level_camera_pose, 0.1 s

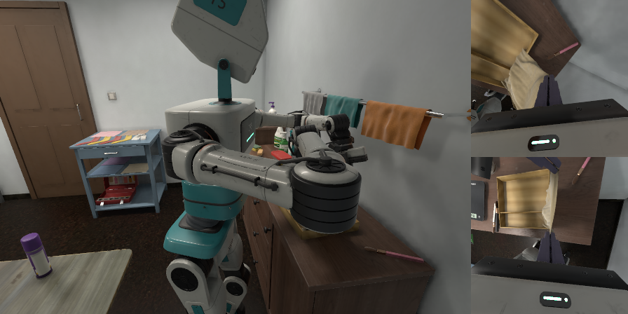R 229 400 635, 19 94 28, 7 27 -96, 2. L 394 400 663, 18 92 -36, 79 -35 -51, 2. Base. Camera 588, -1 35 94, 100 2 0
R557600409519594528507527404002 L598600416518592464579465449002 B500500500

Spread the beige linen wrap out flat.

R558603404518594529506528404000 L599603411518592465578465448001
